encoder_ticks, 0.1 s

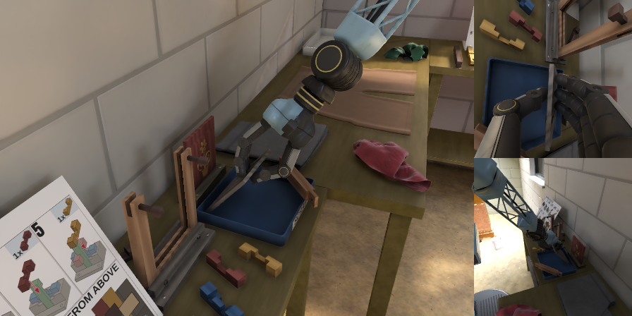R joints 78 42 57 136 2 -2 -33, 601 -129 127, 56 30 -77, 83 -16 54, 9, tips 0 -19 175, 30 11 178, 0 13 178, -30 14 179. Torso joints 497. Camera 437 589 603, 22 -82 -52, -97 -25 -1
2932,2529,2702,3596,2070,2020,1675,9,0,-19,175,30,11,178,0,13,178,-30,14,179,497

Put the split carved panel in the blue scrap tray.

2899,2506,2669,3638,2078,1932,1678,29,0,-32,175,30,25,178,0,24,178,-30,25,179,497
